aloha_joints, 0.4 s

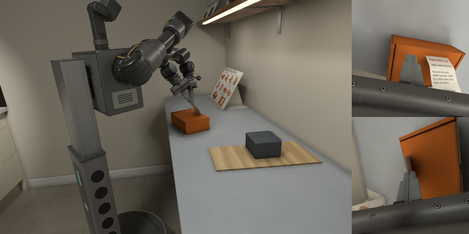R joints 120 -10 -125 115 -73 5 137, 479 -103 173, 35 -38 -85, -85 26 -47, 0. L joints 102 -2 -112 72 -61 24 -28, 568 -31 142, -4 -20 -98, -29 -94 21, 0. Torso joints 781. Base. Camera -358 -1041 490, 58 75 -31, 77 -63 -8
[1.785, -0.032, -1.952, 1.259, -1.063, 0.412, -0.494, 0.00, 2.099, -0.181, -2.173, 2.000, -1.277, 0.079, 2.395, 0.00, 0.781, 0.000, 0.000, 0.000]

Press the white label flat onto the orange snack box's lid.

[1.757, -0.111, -1.927, 1.254, -1.063, 0.369, -0.424, 0.00, 2.015, -0.245, -2.188, 2.045, -1.286, 0.012, 2.525, 0.00, 0.781, 0.000, 0.000, 0.000]
